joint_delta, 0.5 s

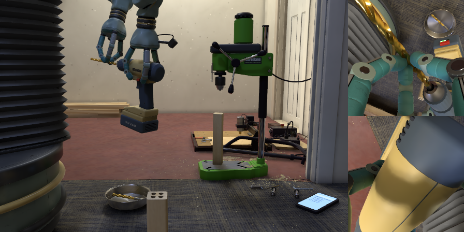R joints 73 37 -97 93 101 -77 -102, 501 -170 420, 1 15 -99, -100 -1 -1, 56, tips 0 -30 148, 32 23 147, -30 23 147. L joints 93 2 -130 62 -70 82 22, 499 23 477, -36 -6 -93, 93 5 -36, 2, tips 0 14 146, 4 -5 145, -5 -4 144. Torso joints 13. Camera -153 -961 458, 70 70 -16, 70 -71 -1

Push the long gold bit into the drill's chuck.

R505504500504506496502485t500527489i492486498m506488498 L498497501496500501498522t500475485i473518474m526515477
